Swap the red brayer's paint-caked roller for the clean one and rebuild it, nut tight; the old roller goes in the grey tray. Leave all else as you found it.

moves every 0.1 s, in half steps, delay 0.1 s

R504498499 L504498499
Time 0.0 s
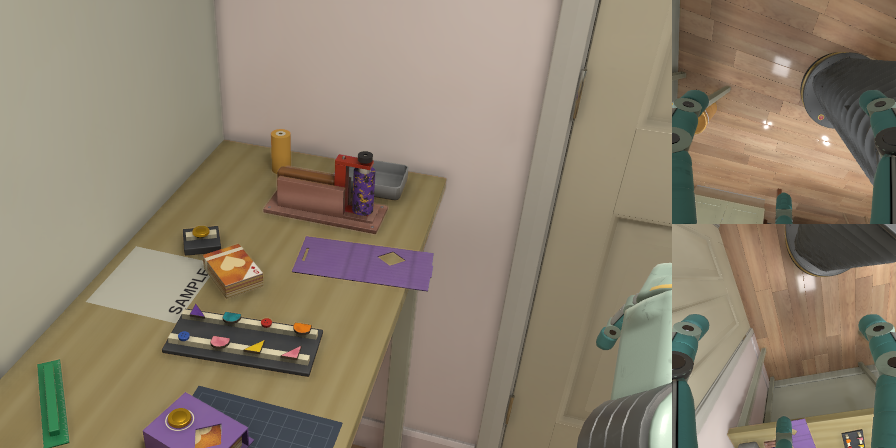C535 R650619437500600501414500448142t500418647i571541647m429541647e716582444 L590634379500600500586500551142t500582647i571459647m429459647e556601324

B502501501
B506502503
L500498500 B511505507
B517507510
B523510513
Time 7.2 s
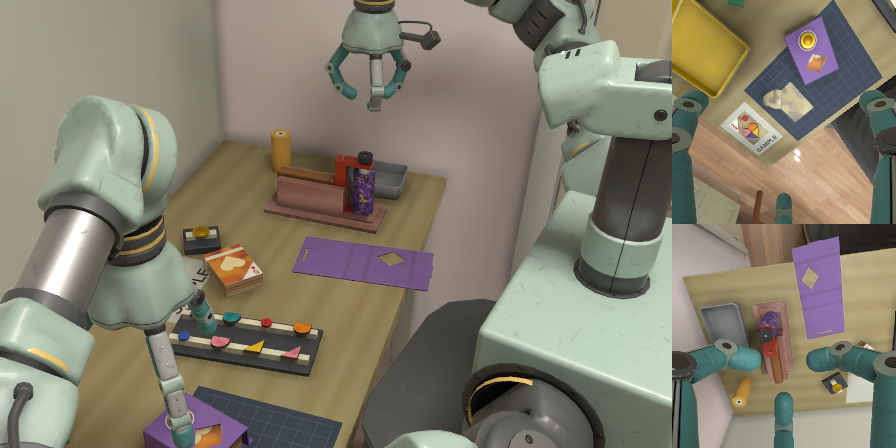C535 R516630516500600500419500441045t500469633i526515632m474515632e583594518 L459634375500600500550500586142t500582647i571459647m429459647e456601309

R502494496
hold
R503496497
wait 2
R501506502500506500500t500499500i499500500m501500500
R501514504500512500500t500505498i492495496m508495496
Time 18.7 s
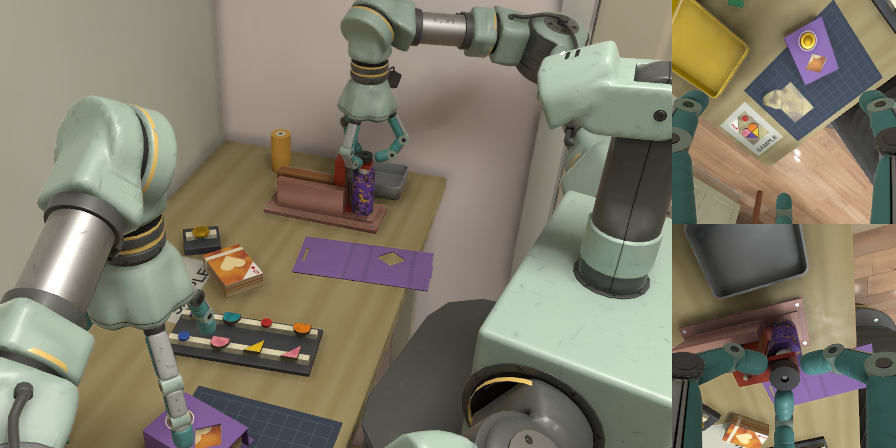C535 R516660525499600500540501408033t500475632i521512632m479512633e587610524 L459634375500600500550500586142t500582647i571459647m429459647e457601309

R502498499500636500500e491510502
R502498499500636500500
R502496499500636500500
R502498499499636498500
R500496497500636500500
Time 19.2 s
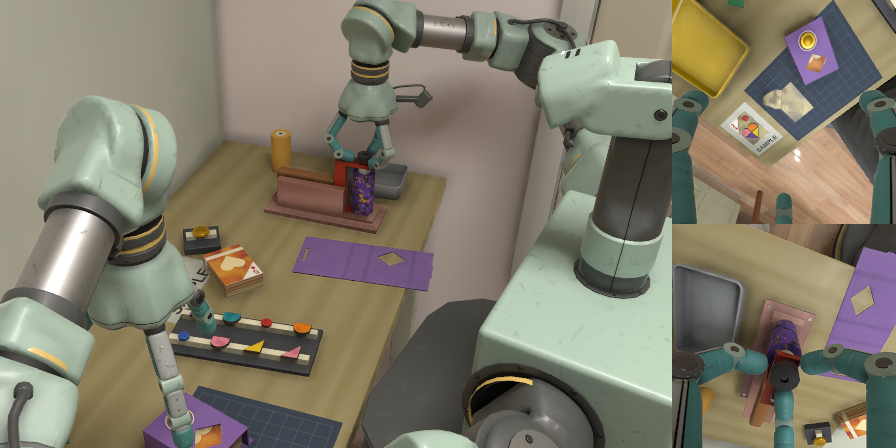C535 R516661525500600501443500418033t500475632i521512632m479512633e586613525 L459634375500600500550500586142t500582647i571459647m429459647e456601309

R500498497500636500500
R502498499500636500500
R502498499498636501500
R502498499498612501500
R502496499500568500500
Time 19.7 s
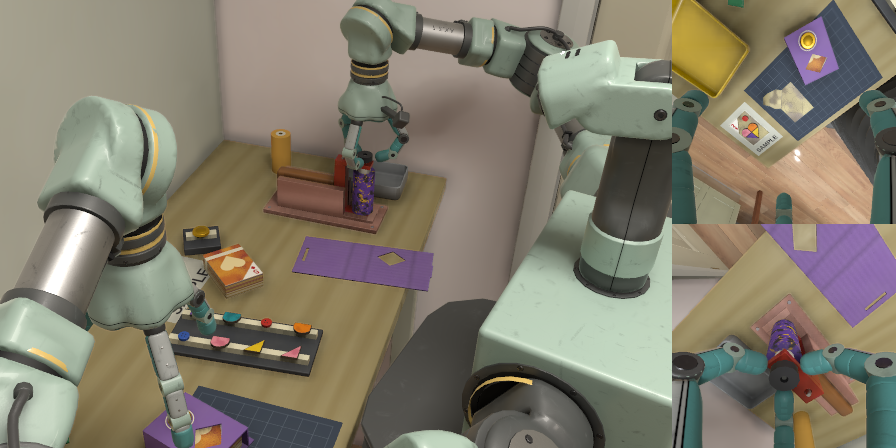C535 R516661525500600500400500505033t500475632i521512632m479512633e585617525 L459634375500600500550500586142t500582647i571459647m429459647e456601309

hold
hold
hold
hold
R502498499500498500500t500506500i496498500m504497500
R503498497500496500500
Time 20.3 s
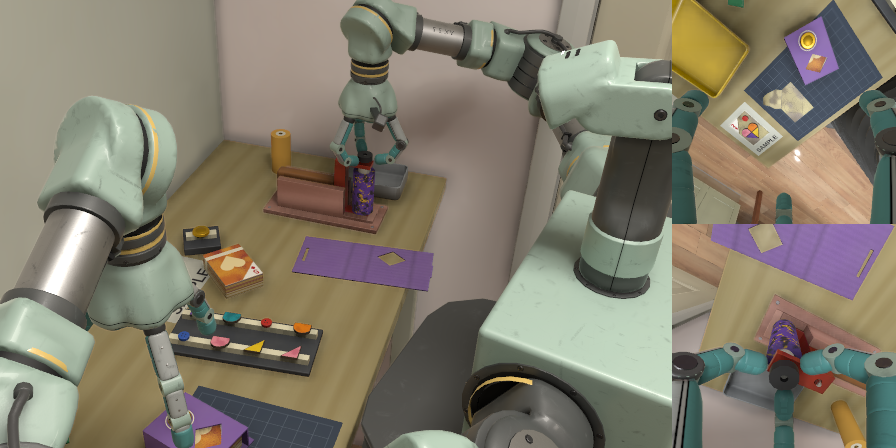C535 R516660525500600500406500534033t500475632i521512632m479512633e585618525 L459634375500600500550500586142t500582647i571459647m429459647e456601309

Rt500505500i496498500m504497500
R503496497500496500500t500503500i496497500m505498500
R502496499500486500500t500498500i496497500m505498500
R502498499500468500500t500499499i499499499m502499499
R500498497500432500500t500503498i495497496m505497496
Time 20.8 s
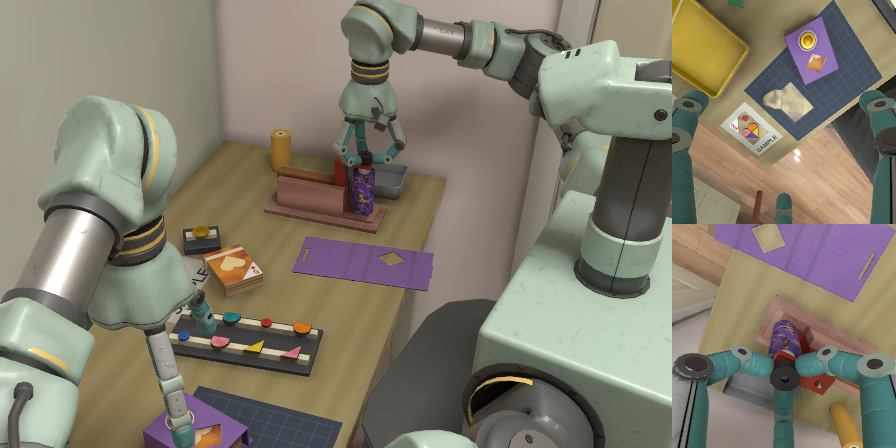C535 R516660525500600500405500531022t500481633i517510633m484509633e585618525 L459634375500600500550500586142t500582647i571459647m429459647e456601309

R500498497500400500500t500507496i491495493m509496493
R500496497500376500500t500507496i490494493m511495493
R502496499501368502500m510496494e502478496
R502496499500366503500
R503496497501366502500
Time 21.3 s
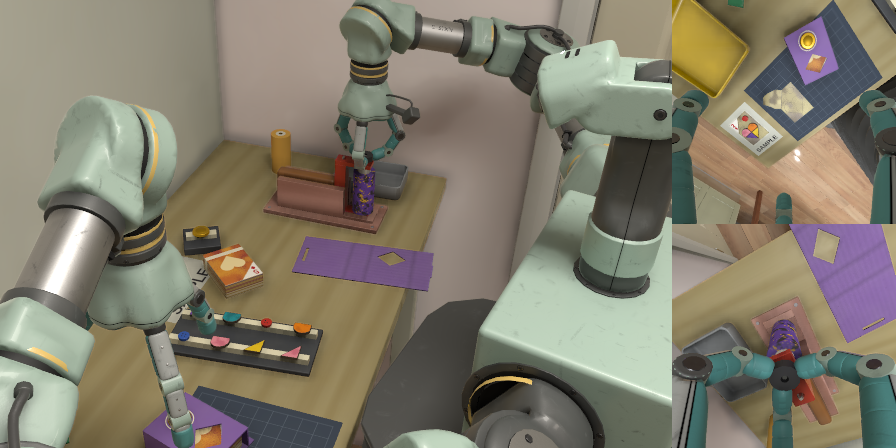C535 R516661525500600500408500461019t500482631i516510632m485507631e585615525 L459634375500600500550500586142t500582647i571459647m429459647e456601309

R503496497500366500500
R500496497500364500500m510497494
R500496497500364500500
R502496499501364502500
R503496497501366502500
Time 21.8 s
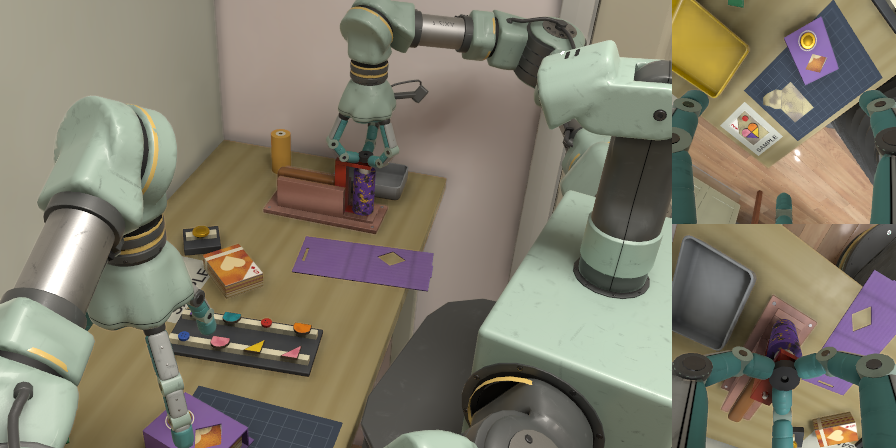C535 R516661525500600500483500401019t500482631i516510632m485507632e586611524 L459634375500600500550500586142t500582647i571459647m429459647e457601309

R502496499501366502500
R502496499500366500500
R502496499500364500500
R502496499500364500500
R502496499501364502500
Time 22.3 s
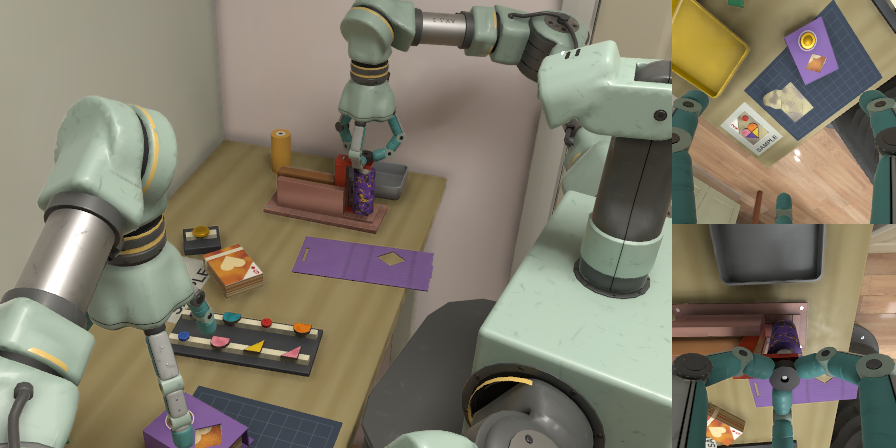C535 R516661525500600500574500433019t500482631i516510631m485507632e586609524 L459634375500600500550500586142t500582647i571459647m429459647e457601309

R502496499501364502500
R502496499500366500500e495480494
R502496499500366500500m510498494
R502496499500366500500
R500496497501364502500
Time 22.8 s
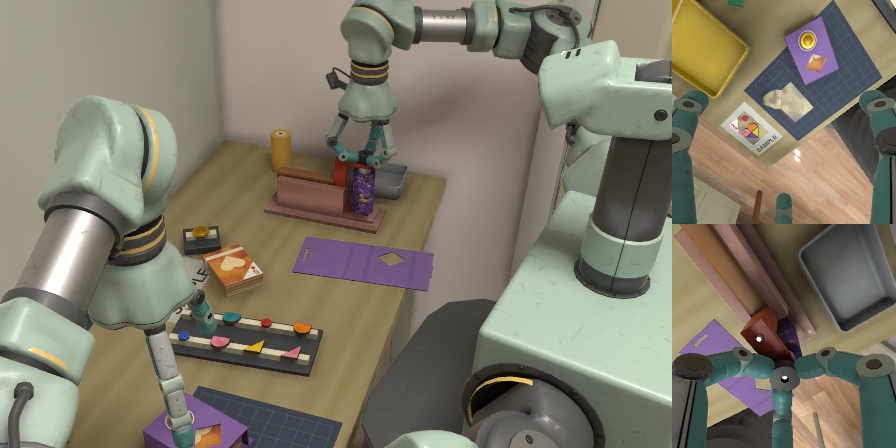C535 R516661525500600500596500527019t500482631i516510631m485507632e587605523 L459634375500600500550500586142t500582647i571459647m429459647e456601309

R500496497500364500500
R500496497500364500500
R502496499500364500500
R502496499500364500500
R500496497500366500500
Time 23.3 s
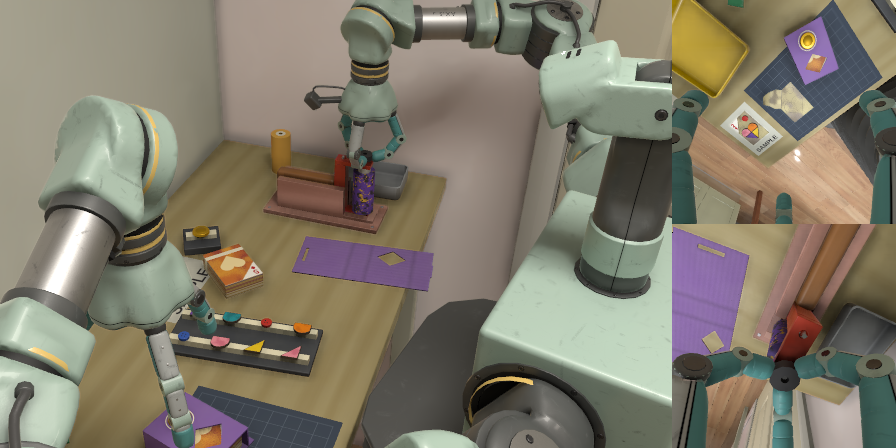C535 R516661525500600500528500596019t500482631i516510631m485507632e587603522 L459634375500600500550500586142t500582647i571459647m429459647e456601309

R500496497500366500500
R499496498498372501500
R500498500500410500500
R502496499500452500500
hold
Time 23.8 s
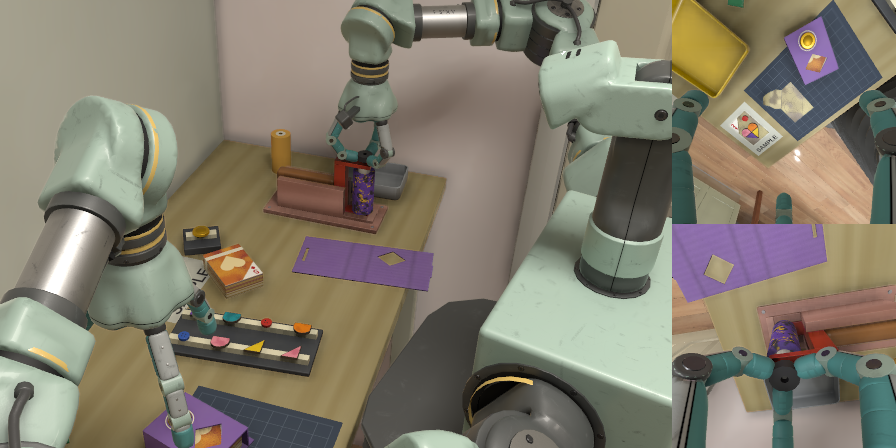C535 R516661525500600500440500580019t500482631i516510631m485507631e587601521 L459634375500600500550500586142t500582647i571459647m429459647e456601309

Rm510499495
hold
R500496497500504500500t500504498i493495496m508499496
R500496497500516500500t500501500i497498499m503499499
R500498497500536500500t500499500i500501500m499500500
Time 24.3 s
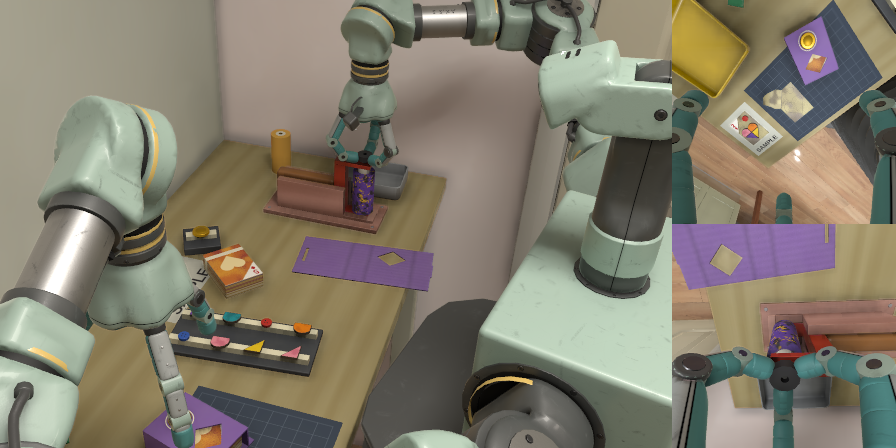C535 R516660525500600500435500576019t500482631i516509632m485508631e587601521 L459634375500600500550500586142t500582647i571459647m429459647e456601309

R502498499500570500500t500498500i501501500m498501500
R502498499500602500500t500497499i502502499m497501499
R502498499500624500500t500497499i503502499m497502499
R502498499500632500500e496504501
R502498499500634500500
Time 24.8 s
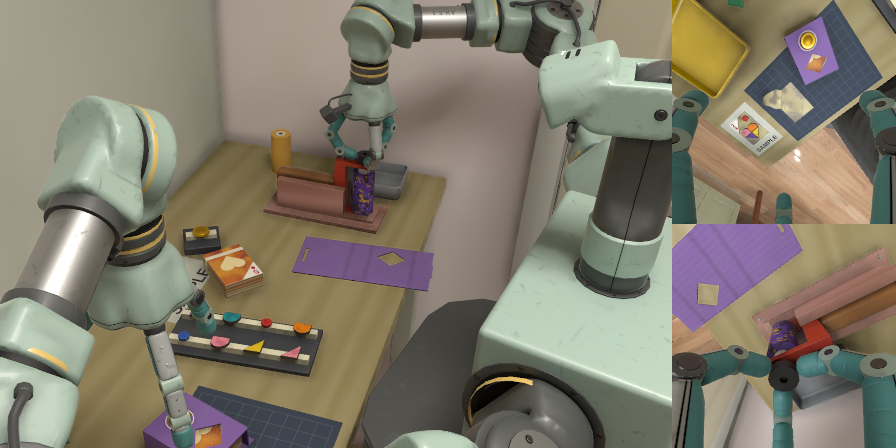C535 R516660525500600500483500599026t500478631i518511631m482509631e587603522 L459634375500600500550500586142t500582647i571459647m429459647e456601309

R502498499500636500500m499501500
R502496499500636500500t500499501i501500501m498501501
R502498499500636500500m498502501
R503498497500634500500t500499501
R503498497500634500500t500499501
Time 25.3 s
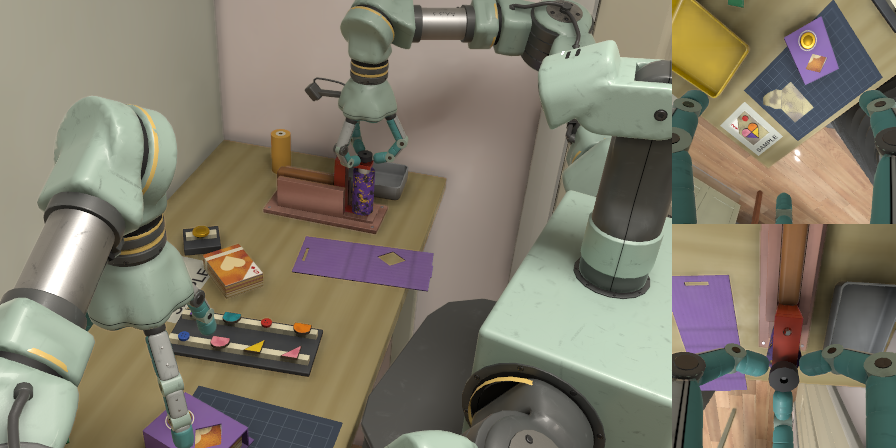C535 R516660525500600500574500567031t500476631i520512632m479511632e587604522 L459634375500600500550500586142t500582647i571459647m429459647e456601309

R502496499500634500500
R502496499500636500500
R502496499500636500500
R502498499499636498500
R502498499499634498500
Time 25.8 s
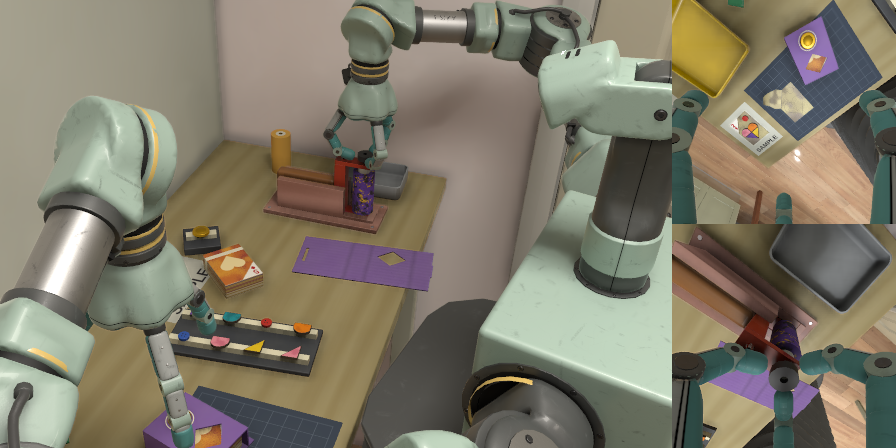C535 R516660525500600500596501473032t500476632i521512632m479512632e587607523 L459634375500600500550500586142t500582647i571459647m429459647e456601309

R502498499500634500500
R503498497500634500500e494510502
R503498497500636500500
R503498497500636500500
R502496499500636500500
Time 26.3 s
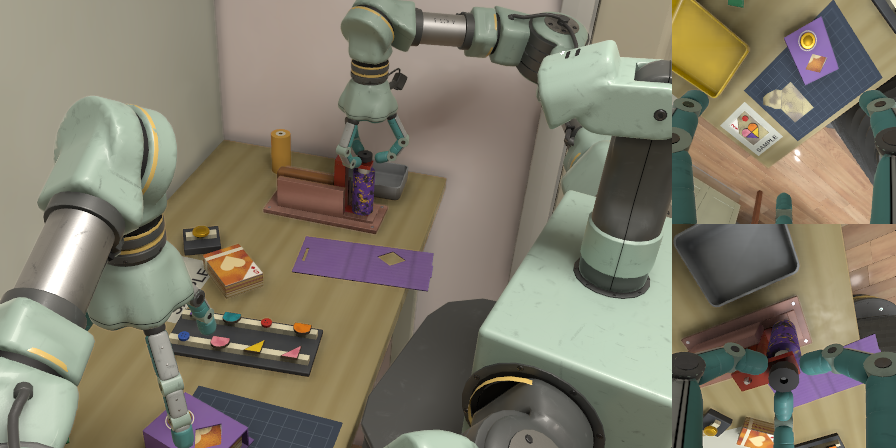C535 R516661525500600500529500404032t500476632i521512632m479512632e587610524 L459634375500600500550500586142t500582647i571459647m429459647e456601309

R502496499500634500500
R502498499499634498500
R502498499500634500500
R500498497500636500500
R500498497500636500500
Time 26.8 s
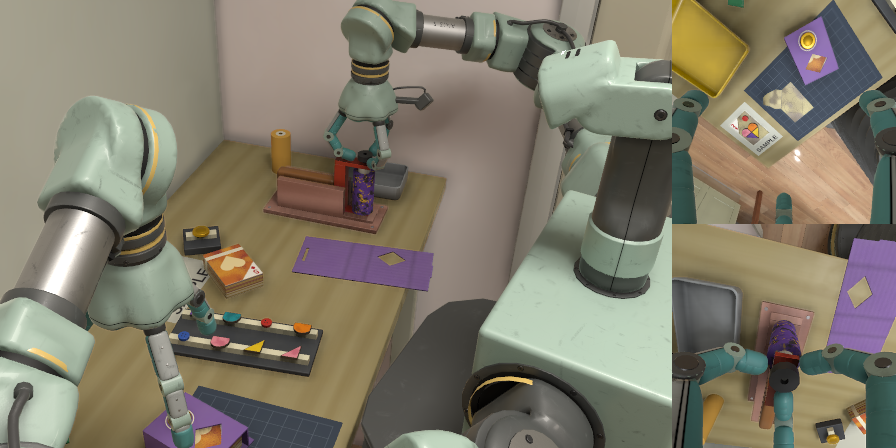C535 R516660525500600500434500424032t500476632i521512632m479512632e586613525 L459634375500600500550500586142t500582647i571459647m429459647e456601309

R502496499500636500500
R502498499499634498500e490508501
R502496499500628500500
R502498499500590500500
R503496497500548500500
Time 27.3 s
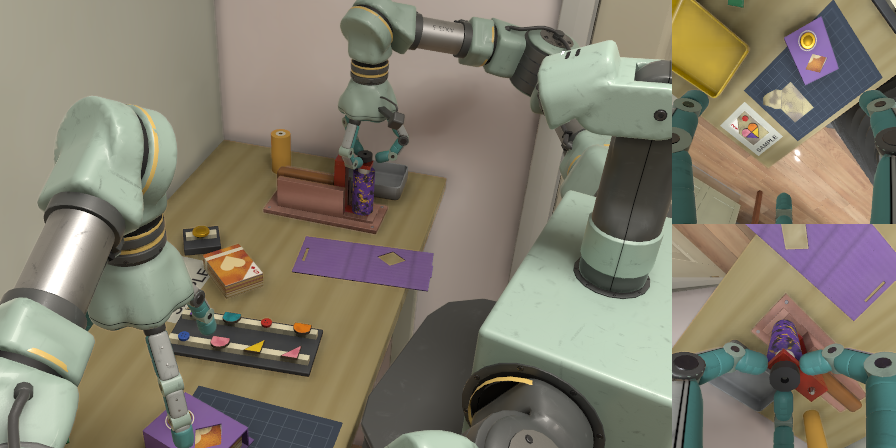C535 R516661525500600500401500515032t500476632i521512632m479512632e585616525 L459634375500600500550500586142t500582647i571459647m429459647e456601309

hold
hold
hold
R500496497500496500500t500505500i497498500m503499500
Ri496498500m504498500
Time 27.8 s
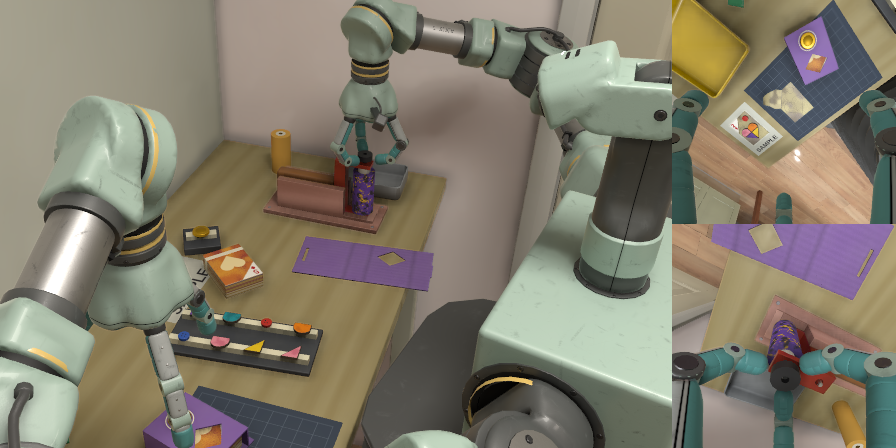C535 R516660525500600500406500535032t500476632i521512632m479512632e585617525 L459634375500600500550500586142t500582647i571459647m429459647e457601309

R499496498500496500500t500505500
R502496499500496500500t500503500i496498500m504498500
R502498499500486500500t500498500i496498500m504498500
R502498499501468502500i500500501
R502498499501432502500t500501499i498499499m502499499
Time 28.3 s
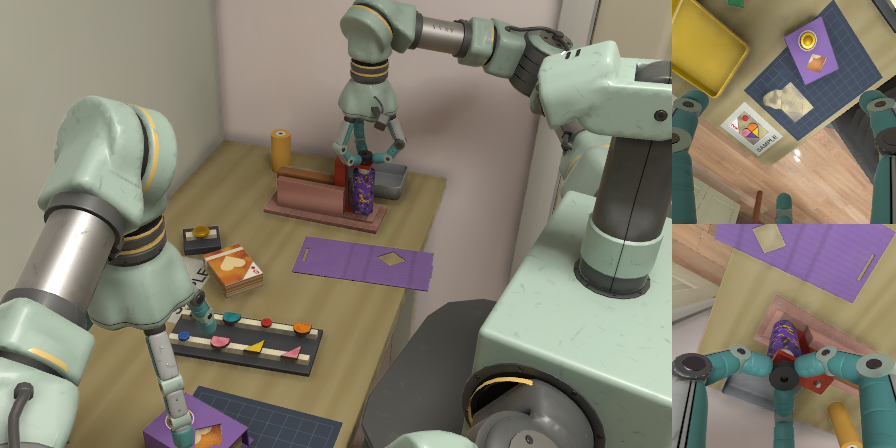C535 R516660525500600500404500529023t500479633i516510633m484509633e585616525 L459634375500600500550500586142t500582647i571459647m429459647e456601309

R502498499500398500500t500506497i494496495m506497496
R503498497500376500500t500508496i490494493m509496494
R502498499500368500500t500506497i492495495m508497495
R502496499500366500500i491494494m508497495
R502496499500364500500t500506497i490493494m509496494
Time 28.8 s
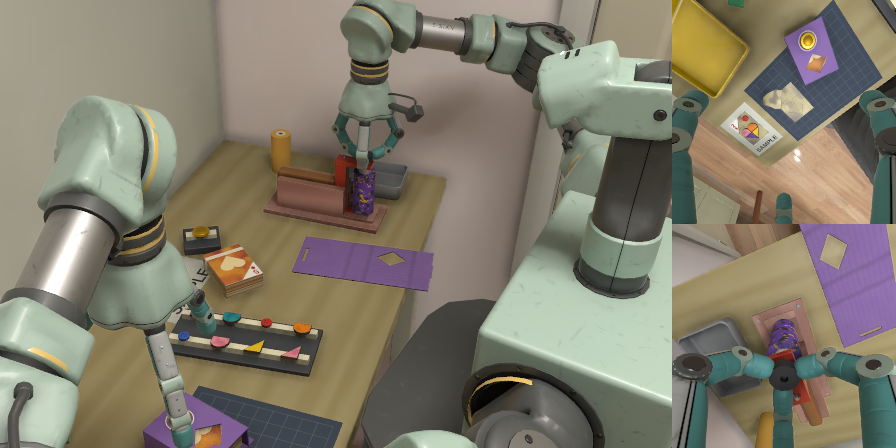C535 R516660525500600500412500452020t500482631i515510632m485508631e586614525 L459634375500600500550500586142t500582647i571459647m429459647e456601309

R500496497501364502500
R502496499501364502500
R502496499501364502500
R502496499500364500500
R502496499500364500500
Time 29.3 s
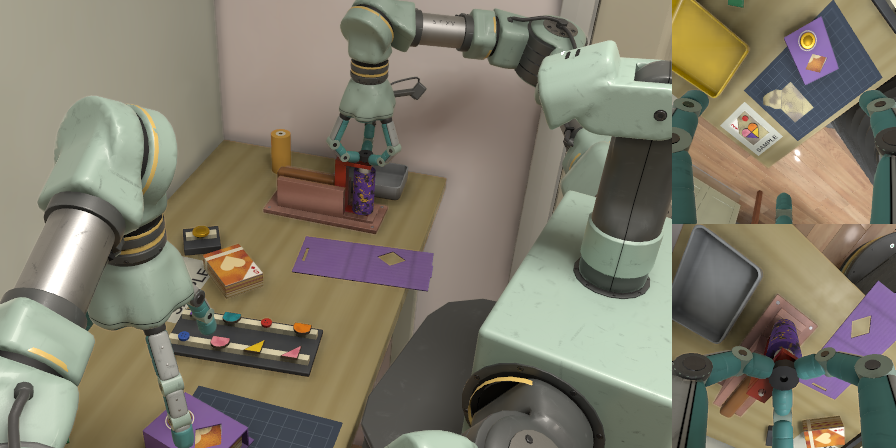C535 R516660525500600500494500400019t500482632i515510632m485507631e586611524 L459634375500600500550500586142t500582647i571459647m429459647e457601309

R502496499500366500500
R502496499500366500500
R500496497500364500500
R500496497500364503500m509498495
R500496497500364503500
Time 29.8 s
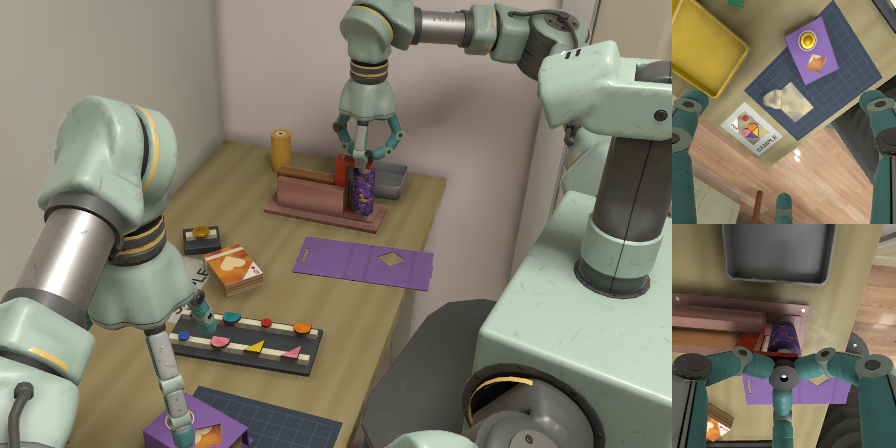C535 R516660525500600500581500441019t500482631i515510632m485507631e586608523 L459634375500600500550500586142t500582647i571459647m429459647e456601309

R502498499501364502500e498480494
R502498499500364500500
R502496499500364500500
R500496497500364500500
R502498499501364502500
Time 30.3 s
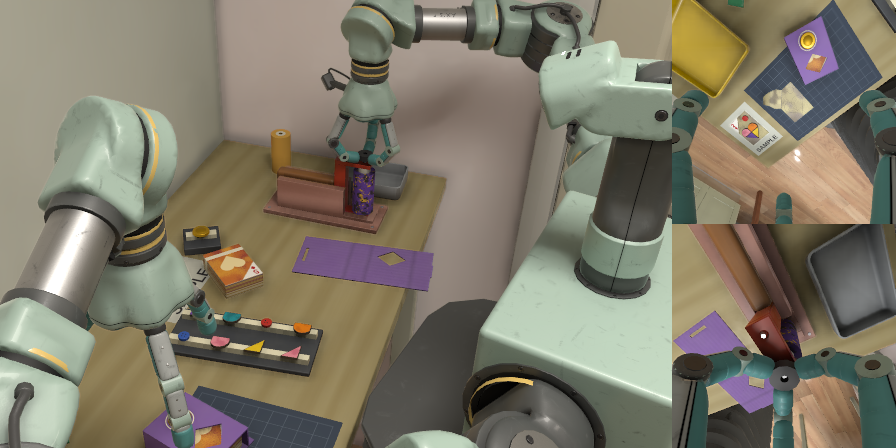C535 R516660525500600500593500538019t500482631i515510632m485508631e587605522 L459634375500600500550500586142t500582647i571459647m429459647e456601309

R500498497501364502500
R500498500500364500500
R500498500500366500500
R499496498500366500500
R500498497500364500500
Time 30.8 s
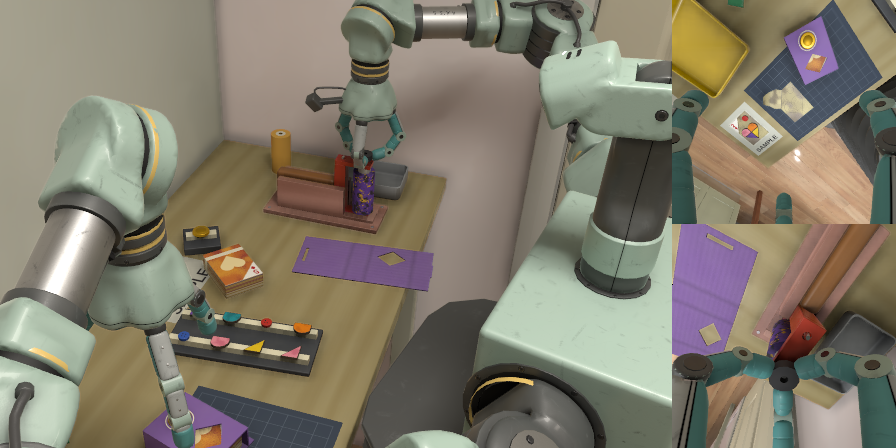C535 R516660525500600500518500598019t500482631i515510632m485508631e587603522 L459634375500600500550500586142t500582647i571459647m429459647e456601309

R500498497500364500500
R502498499500372500500
R502498499500410500500
R500498497500452500500
Rt500505497i493494495m509499496
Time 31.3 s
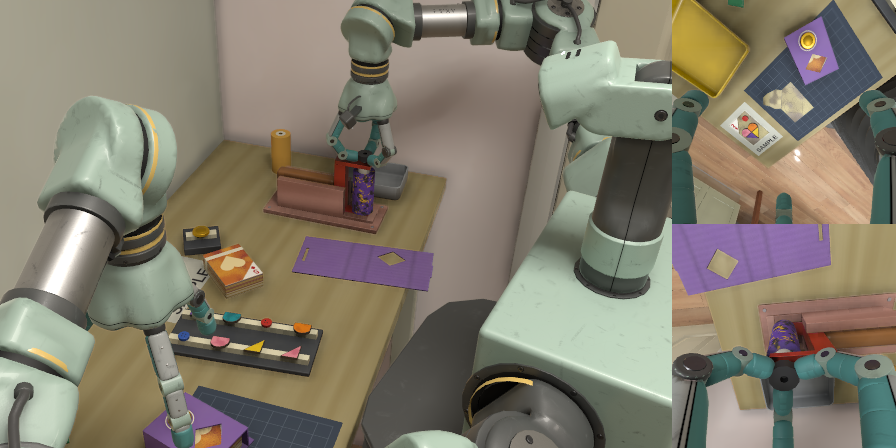C535 R516660525500600500436500577019t500482631i515510632m485508631e587601521 L459634375500600500550500586142t500582647i571459647m429459647e456601309

Rt500504498i494495496m508500497
R502498499t500505497i493494495m509499496
R502498499500502500500t500504498i494495496m507499497
R502498499500516500500t500501499i497498499m502499499
R502498499500536500500t500499500i500501500m499500500
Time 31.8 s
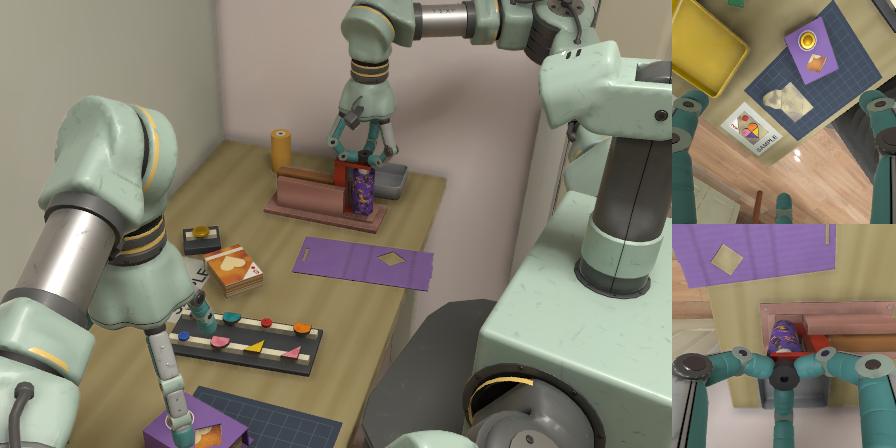C535 R516660525500600500434500575020t500482632i515510632m485508631e587601521 L459634375500600500550500586142t500582647i571459647m429459647e456601309

R502498499500570500500t500498500i501501500m498501500
R502498499500602500500t500497500i502502500m497502500
R500498497500624500500t500496500i503502500m496502500
R502498499500634500500
R502498499500636500500i503501500m498501500e493504501
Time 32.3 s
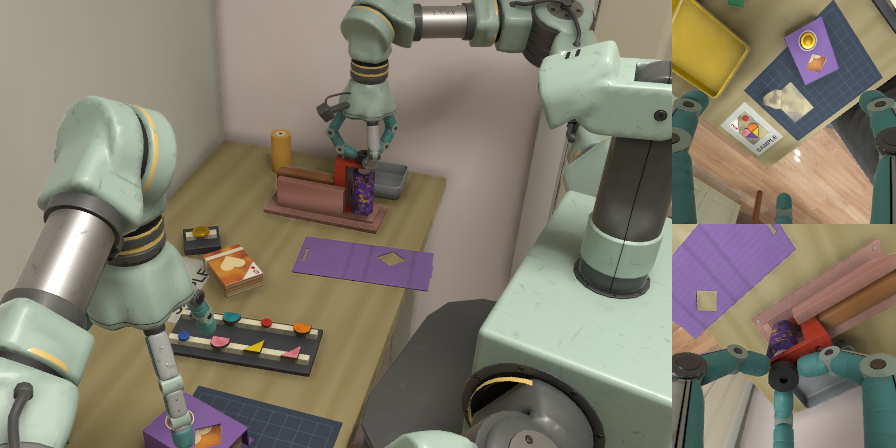C535 R516660525500600500491500600028t500477632i518512632m481510632e587602522 L459634375500600500550500586142t500582647i571459647m429459647e456601309

R502496499500636500500
R502496499500636500500t500499501m499501501
R502496499500636500500i501500500
R503498497499636498500
R503498497499634498500
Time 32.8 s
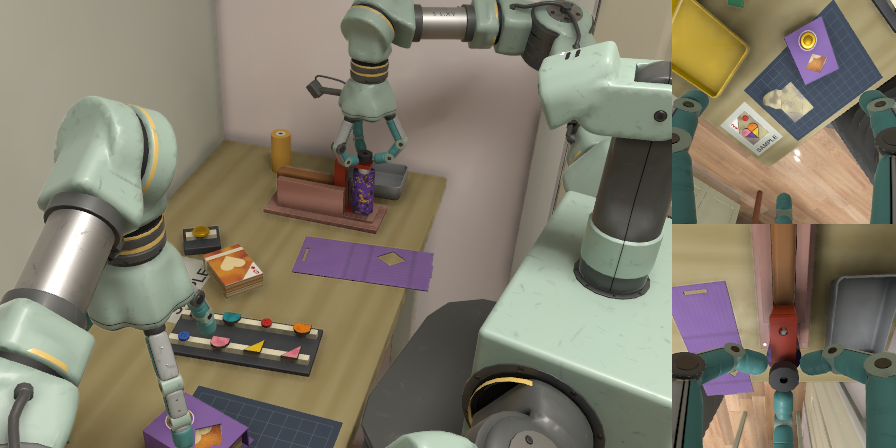C535 R516660525499600500580500560032t500475633i521512633m479511632e587604522 L459634375500600500550500586142t500582647i571459647m429459647e457601309

R502498499500634500500
R502498499500636500500
R502498499500636500500
R502496499500636500500
R502498499500636500500
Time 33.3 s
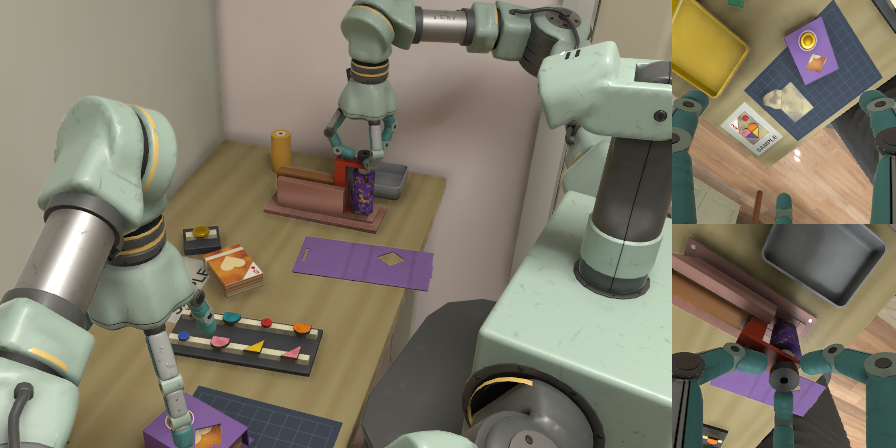C535 R516660525499600500593500464033t500475633i521512633m479512633e587607523 L459634375500600500550500586142t500582647i571459647m429459647e457601309

R502496499500636500500
R503498497499634498500
R503498497499634498500
R502498499499636498500e491508502
R500496497500636500500
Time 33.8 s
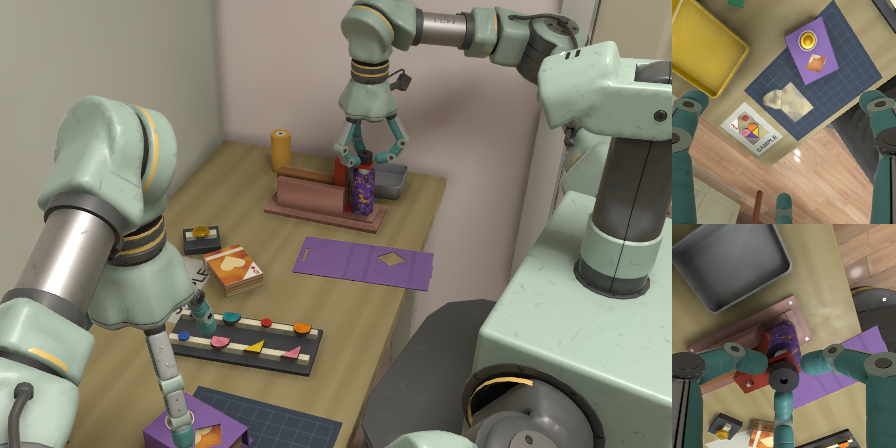C535 R516660525500600500520500402033t500475633i521512633m479512633e586610524 L459634375500600500550500586142t500582647i571459647m429459647e457601309

R502496499500636500500
R503498497500634500500
R502498499500636500500
R502498499499636498500
R500498497499636498500
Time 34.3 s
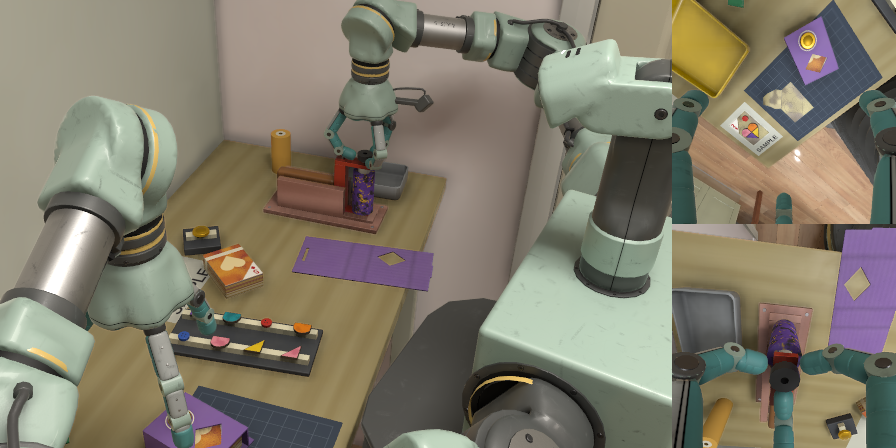C535 R516660525499600500427500431033t500475633i521512633m479512633e586613525 L459634375500600500550500586142t500582647i571459647m429459647e456601309

R502498499499634498500
R502496499500634500500
R502496499500628500500
R503498497500592500500
hold
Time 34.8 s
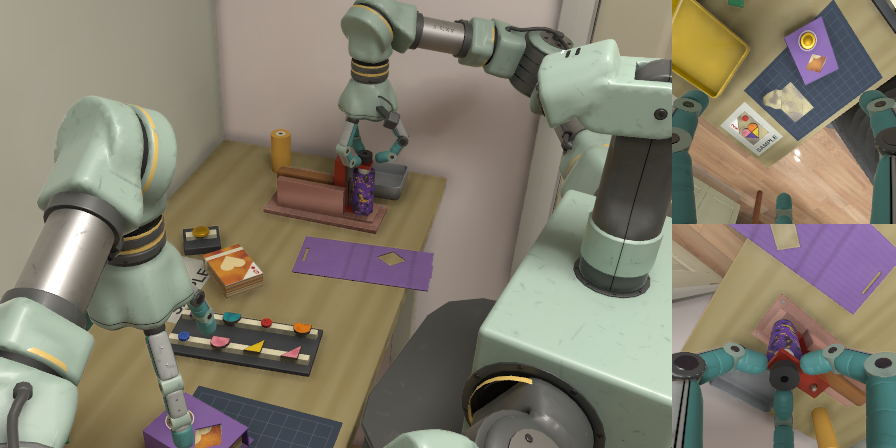C535 R516660525499600500403499522033t500475633i521512633m479512633e585616525 L459634375500600500550500586142t500582647i571459647m429459647e456601309

hold
hold
hold
R500496497500498500500t500505500i497498500m504498500
R500494497500496500500t500506500i496497500
Ri496497500m505498500
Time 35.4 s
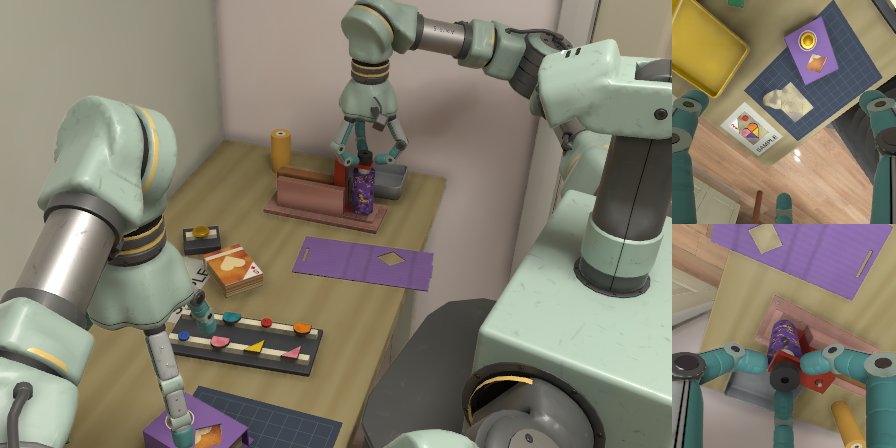C535 R516660525499600500406500534031t500476633i520512633m480511633e585617525 L459634375500600500550500586142t500582647i571459647m429459647e456601309

R502496499502496499500t500504500i496497500m505498500
R502496499502486499500t500499500i496498500m505498500
R502498499500468500500t500499499i499500499m501499499
R502498499500432500500t500503497i495498496m505497496
R502498499500398500500t500507496i491495494m509495494
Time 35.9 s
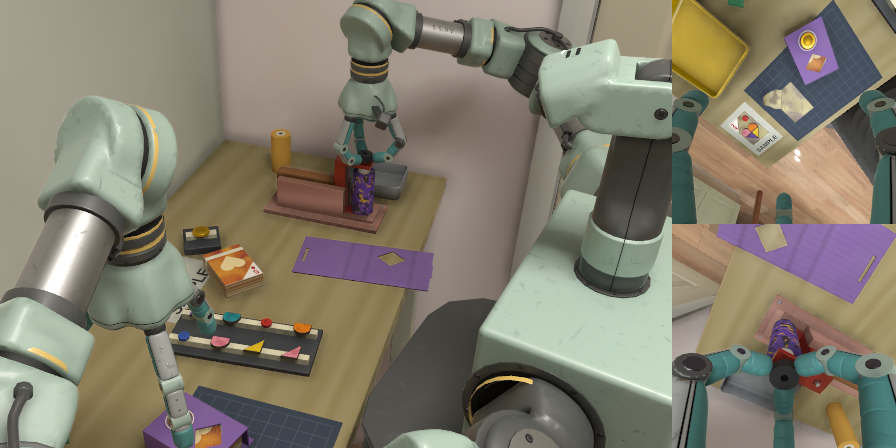C535 R516660525500600500403500526023t500480633i517509633m484509634e585617525 L459634375500600500550500586142t500582647i571459647m429459647e456601309

R502496499500376500500t500508496i489493493m511495493
R500496497500368500500e500474494
R500496497500366500500
R503496497500366503500
R503496497498364501500
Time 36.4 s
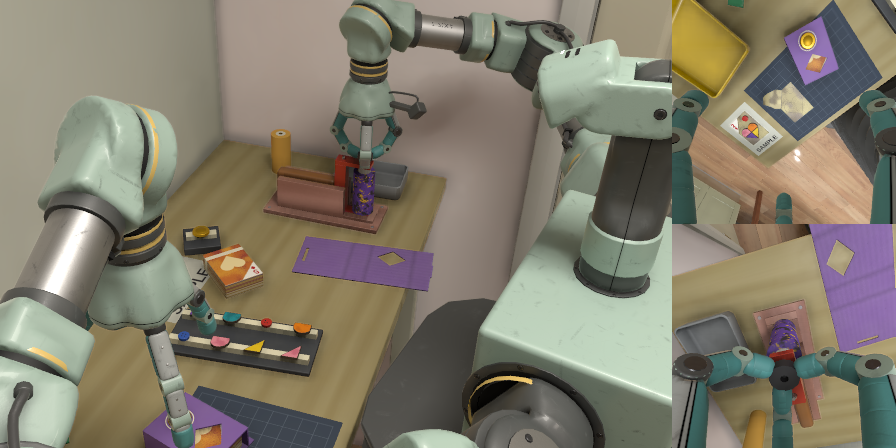C535 R516660525500600500417500444019t500482632i515509632m485507632e585613525 L459634375500600500550500586142t500582647i571459647m429459647e456601309

R502496499500364500500
R502496499500364500500
R502496499501366502500
R502496499501366502500
R502496499501364502500
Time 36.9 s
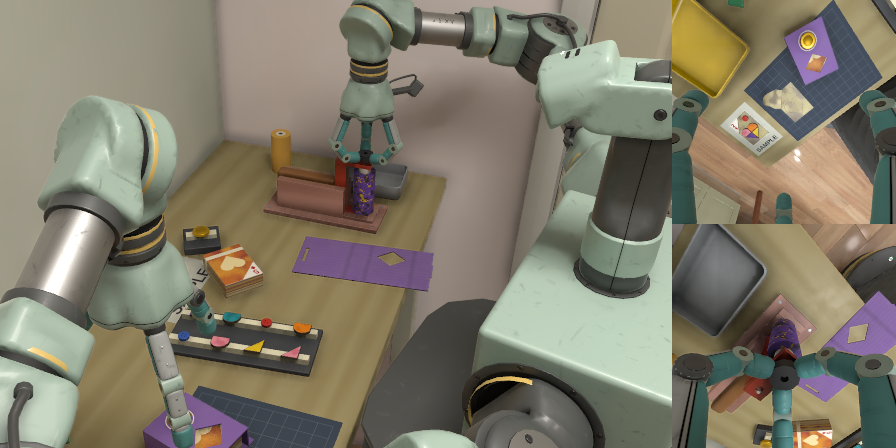C535 R516660525500600500503500400019t500482632i515510632m485507632e586610524 L459634375500600500550500586142t500582647i571459647m429459647e456601309

R500496497500364500500
R502496499500364500500
R502496499500364500500
R502496499500364500500m511497493
R502496499500364500500
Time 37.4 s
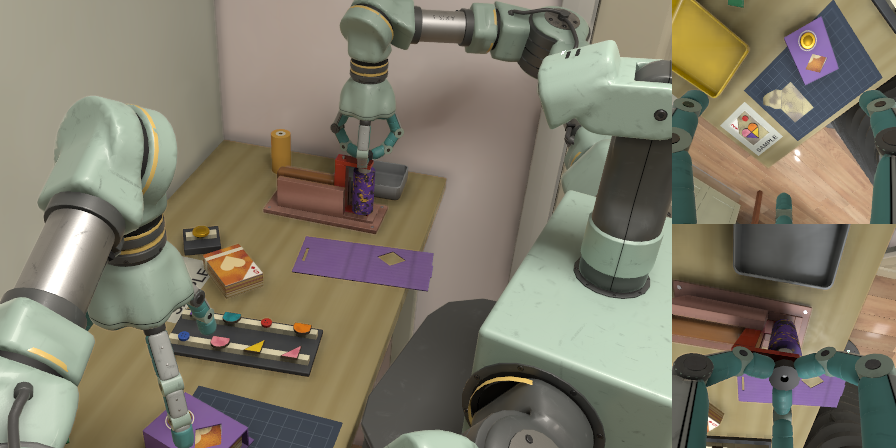C535 R516660525500600500586500450019t500482632i515510632m485507632e586607523 L459634375500600500550500586142t500582647i571459647m429459647e456601309

R500496497498366501500
R500496497498366501500
R500496497500364500500
R502496499501364502500
R500498500501364502500
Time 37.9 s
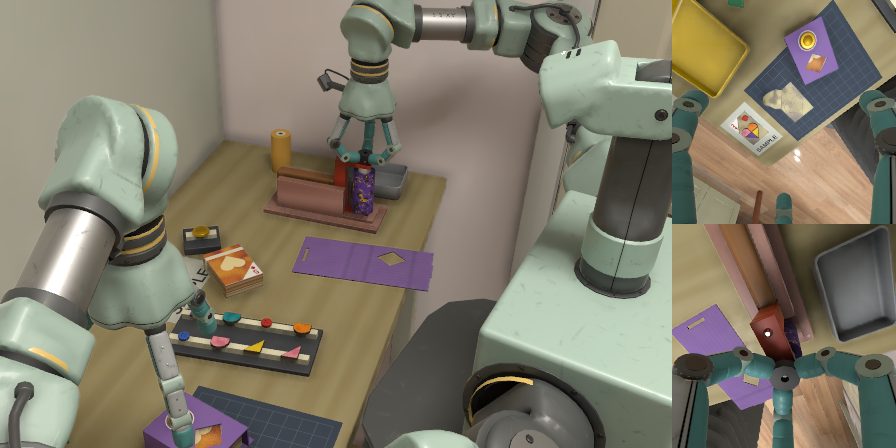C535 R516660525500600500589500546019t500482632i515510632m485507632e587605522 L459634375500600500550500586142t500582647i571459647m429459647e456601309

R500498500500364500500e495484494
R499498498500364500500
R499498498500364500500
R499498498500366500500
R499496498500364500500
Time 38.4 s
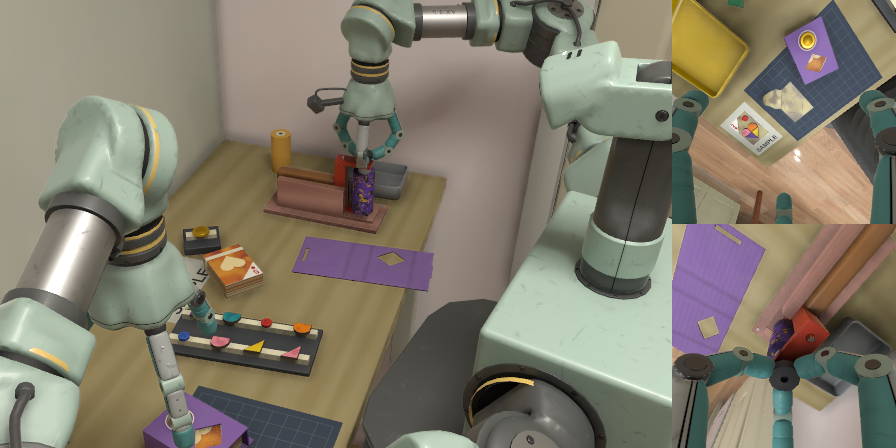C535 R516660525500600500508500600019t500482632i515510632m485507632e587602521 L460634375500600500550500586142t500582647i571459647m429459647e456601309

R500498497500372500500m511498493
R500496497500408500500
hold
hold
hold
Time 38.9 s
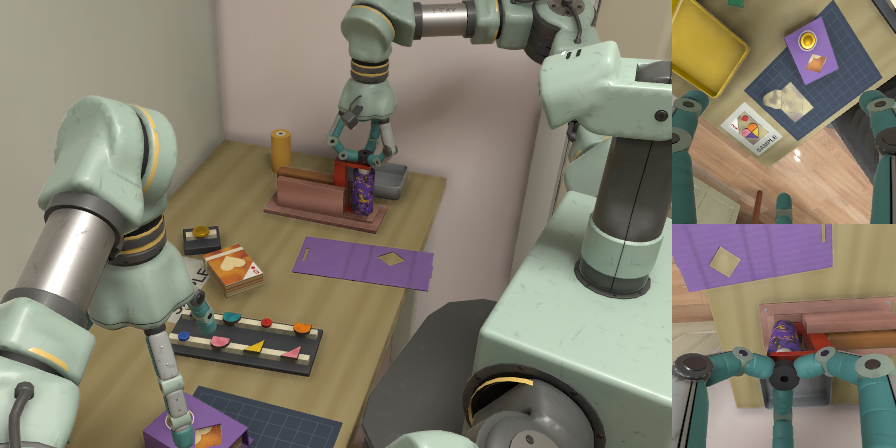C535 R516660525500600500435500576019t500482632i515509632m485507632e587600521 L459634375500600500550500586142t500582647i571459647m429459647e456601309

hold
R500498500500516500500t500504497i492495495m508498496
R500498500500536500500t500501499i497498499m503499499
R502498499500572500500t500499500i500501500m499500500
R502498499500604500500t500499500i501502500m498501500
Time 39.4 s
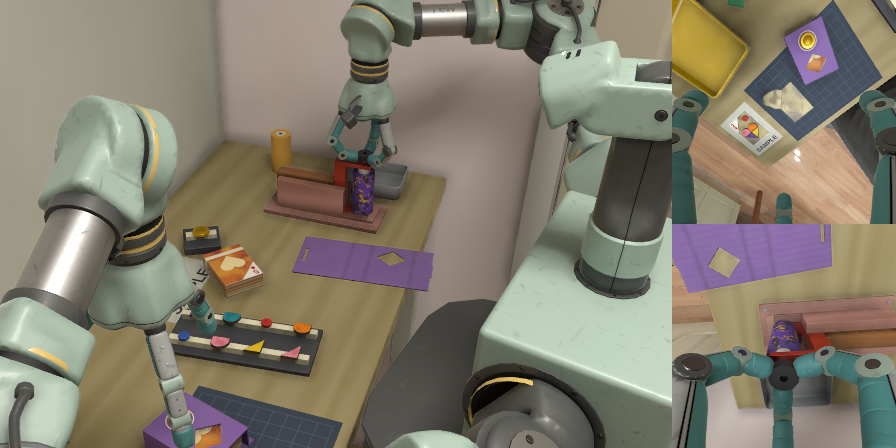C535 R516660525500600500440500580020t500481632i516509632m485507632e587601521 L459634375500600500550500586142t500582647i571459647m429459647e456601309

R502498499500626500500t500497500i502502500m497502500
R502498499500634500500t500496500i504502500m497502500
R502498499500634500500t500496500i504502500m496503500e493504501
R502498499500634500500m497503500
R503496497500636500500
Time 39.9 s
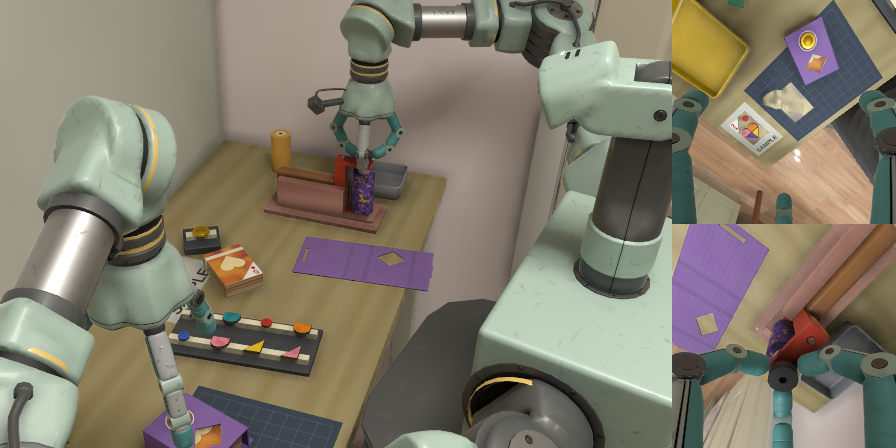C535 R516660525500600500522500598029t500477632i520511632m481510632e587603522 L459634375500600500550500586142t500582647i571459647m429459647e456601309

R503496497500636500500
R503498497500636500500
R502498499500634500500
R502498499500634500500
R502496499500636500500
